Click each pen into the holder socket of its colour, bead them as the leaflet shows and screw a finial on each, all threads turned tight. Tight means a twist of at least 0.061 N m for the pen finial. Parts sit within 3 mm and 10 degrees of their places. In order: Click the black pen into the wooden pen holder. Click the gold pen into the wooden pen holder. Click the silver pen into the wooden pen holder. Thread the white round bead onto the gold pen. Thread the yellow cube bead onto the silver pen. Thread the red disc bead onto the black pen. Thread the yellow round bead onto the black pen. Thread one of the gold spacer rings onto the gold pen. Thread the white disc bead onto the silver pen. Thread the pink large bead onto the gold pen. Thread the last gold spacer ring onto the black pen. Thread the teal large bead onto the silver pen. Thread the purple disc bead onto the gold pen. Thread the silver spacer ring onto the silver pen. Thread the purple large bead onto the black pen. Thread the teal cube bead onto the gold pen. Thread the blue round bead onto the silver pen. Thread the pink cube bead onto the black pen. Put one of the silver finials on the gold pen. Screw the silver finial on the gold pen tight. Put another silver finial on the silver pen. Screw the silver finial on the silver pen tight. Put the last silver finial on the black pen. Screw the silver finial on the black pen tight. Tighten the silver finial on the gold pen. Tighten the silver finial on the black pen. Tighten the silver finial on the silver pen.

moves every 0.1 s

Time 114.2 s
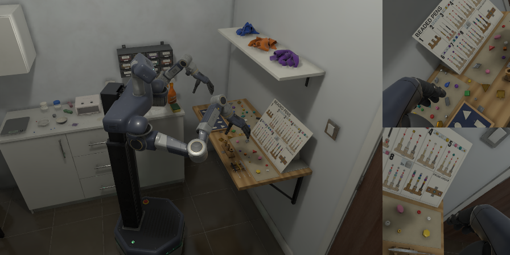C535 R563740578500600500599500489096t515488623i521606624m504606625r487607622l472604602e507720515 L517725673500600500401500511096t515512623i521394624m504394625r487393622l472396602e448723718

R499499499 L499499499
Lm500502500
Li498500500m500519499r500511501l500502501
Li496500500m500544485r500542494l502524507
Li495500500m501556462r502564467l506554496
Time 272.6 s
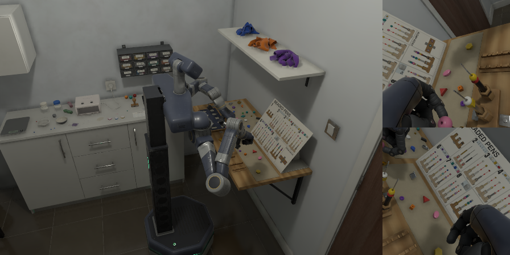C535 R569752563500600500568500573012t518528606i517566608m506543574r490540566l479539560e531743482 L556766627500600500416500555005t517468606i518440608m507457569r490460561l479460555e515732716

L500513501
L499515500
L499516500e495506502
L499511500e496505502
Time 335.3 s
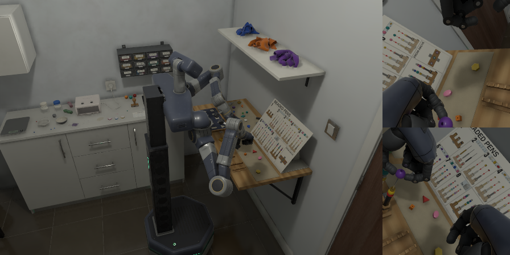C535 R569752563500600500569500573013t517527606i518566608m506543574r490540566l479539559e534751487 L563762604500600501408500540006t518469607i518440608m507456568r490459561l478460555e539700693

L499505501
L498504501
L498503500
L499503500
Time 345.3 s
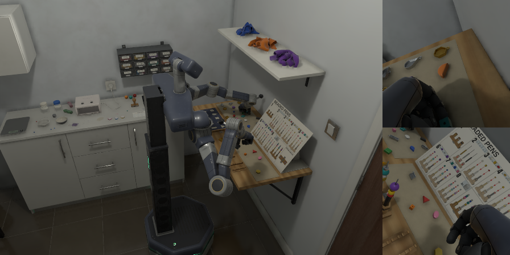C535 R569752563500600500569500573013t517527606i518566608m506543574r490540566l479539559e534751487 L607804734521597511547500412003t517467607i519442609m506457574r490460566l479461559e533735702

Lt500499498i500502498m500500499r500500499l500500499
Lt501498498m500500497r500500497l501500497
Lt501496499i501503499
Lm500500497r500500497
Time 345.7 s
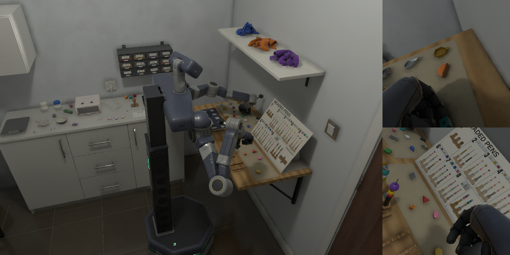C535 R569752563500600500569500573013t517527606i518566608m506543574r490540566l479539559e534751487 L607804734521597511547500412002t518467606i519442608m507457571r490460563l479461557e533735702

Lm500500497r500500497l500500498
L499498500t500497499i500504498m500500497l500500498
L499491500m500500497r500500497l500500498
L498483497500501500500
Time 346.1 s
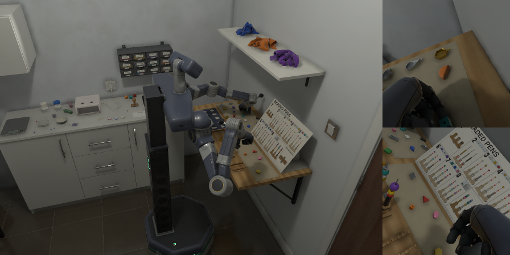C535 R569752563500600500569500573013t517527606i518566608m506543574r490540566l479539559e534751487 L607801734521597511546500411002t518466606i518442608m507457567r490460560l479461554e533734702

L493477488500505500500m500499498r500499498l500499499e489484514
L487474476500509500500
L480478465500513500500
L477482458500517500500
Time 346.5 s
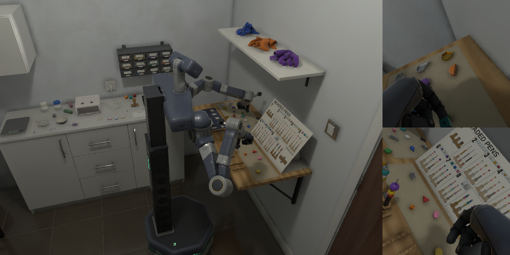C535 R569752563500600500569500573013t517527606i518566608m506543574r490540566l479539559e534751487 L601792722523597508532500405002t518466606i518442608m507456566r490459559l479460554e525727710

L477484456500518500500e479490516
L478485457500518500500e482488513
L479485459500519500500e487488509
L479486460499519501500e487491508
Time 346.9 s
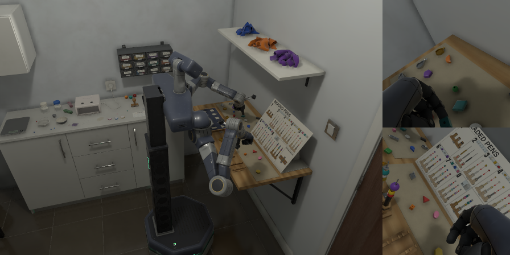C535 R569752563500600500569500573013t517527606i518566608m506543574r490540566l479539559e534751487 L592785703524597502504501400002t518466606i518442608m507456566r490459559l479460554e517722716

L480486461499519501500e490490506
L481487462500519500500e493490504
L481487462500518500500
L481487463499518500500
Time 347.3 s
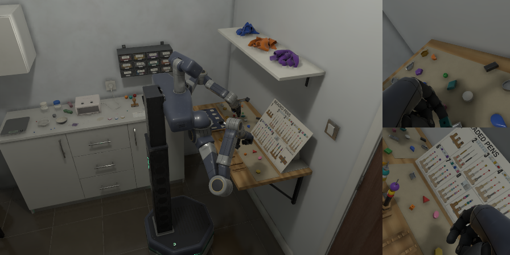C535 R569752563500600500569500573013t517527606i518566608m506543574r490540566l479539559e534751487 L584779686524597495476501403002t518466606i518442608m507456566r490459559l479460554e513718718

L481487464499519501500
L481487463500519501500e500490499
L482487463500518500500e501489500
L482486463499518500500e502492498
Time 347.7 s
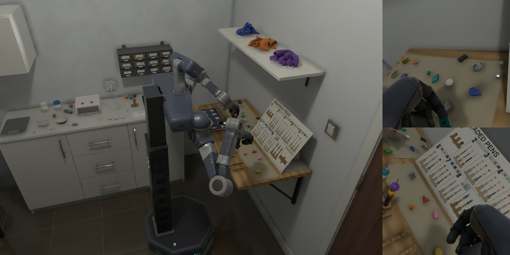C535 R569752563500600500569500573013t517527606i518566608m506543574r490540566l479539559e535751487 L576773670521597489450501414002t518466606i518442608m507456566r490459559l479460554e512715719

L481486462499518500500e504493498
L480487461500519500500e508494495
L480486461500519500500e510494494
L480486460500519500500e513493492
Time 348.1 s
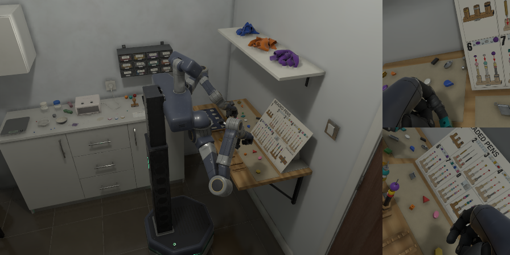C535 R569752563500600500569500573013t517527606i518566608m506543574r490540566l479539559e534751487 L567767652517597483427501431002t518466606i518442608m507456566r490459559l479460554e516711717

L479485458499518500500e517491488
L478485456499518501500
L479485458500516501500
L481487463500513500500
